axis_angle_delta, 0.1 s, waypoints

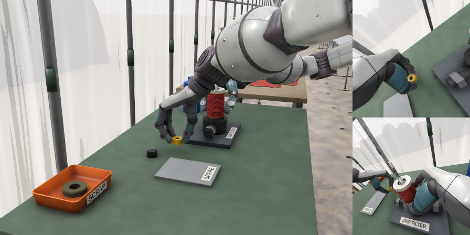R 760 48 857, 0 79 -62, 100 0 0, 34, tips 20 21 153, 22 95 155, 8 56 79. L 835 243 813, 0 0 -100, -99 10 0, 24, tips 22 -35 153, 34 -79 155, 9 -80 155. Base. Camera 556 1124 1171, 29 -91 -31, -95 -31 1

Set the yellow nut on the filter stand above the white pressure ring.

right position: 0.1 -0.2 0.2; rotation: 0.63 0.67 -0.40 0.1; gripper: 3.6; thumb: 0.0 -0.3 0.0; index: 0.0 0.3 0.0; middle: 0.0 -0.1 0.0
left position: -0.6 -1.0 2.7; rotation: 0.05 0.01 1.00 9.5; gripper: 0.9; thumb: 0.1 -2.3 -0.7; index: -0.2 1.1 -0.4; middle: -0.1 1.3 -0.5
base: 0.0 0.0 0.0
